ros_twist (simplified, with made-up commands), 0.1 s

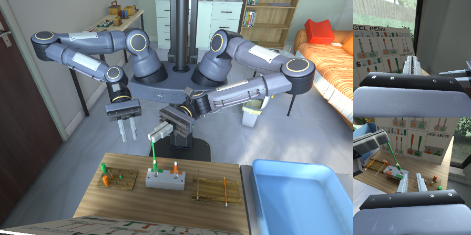R 498 -121 928, 76 35 -55, 42 -91 0, 22. L 551 -25 992, 82 -58 0, -58 -82 0, 3. Base. Camera 968 84 1401, -78 -8 -62, -11 99 0

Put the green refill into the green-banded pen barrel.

right_twist: {linear: {x: 0.000, y: 0.000, z: 0.000}, angular: {x: 0.00, y: 0.00, z: 0.00}}
right_gripper: {position: 0.022}
left_twist: {linear: {x: -0.002, y: 0.001, z: -0.075}, angular: {x: 0.00, y: 0.00, z: 0.00}}
left_gripper: {position: 0.005}
cmd_vel: {linear: {x: 0.000, y: 0.000}, angular: {z: 0.00}}
